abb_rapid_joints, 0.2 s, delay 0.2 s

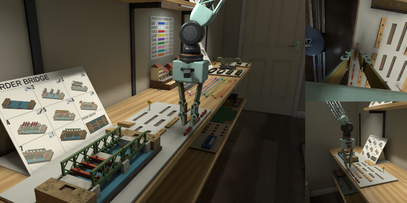R joints -8 43 107 0 30 -81, 773 105 68, 0 0 -100, 100 -1 0, 21. Torso joints 163. Camera 490 1019 430, 42 -86 -29, -90 -44 0
MoveAbsJ [-8.1,42.7,106.9,-0.1,30.4,-81.4], vmax, fine, tool0;
g_MoveTo 20.8;
Set_torso [163.3];

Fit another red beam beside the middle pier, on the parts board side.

MoveAbsJ [-8.0,43.3,107.0,-0.1,29.6,-81.3], vmax, fine, tool0;
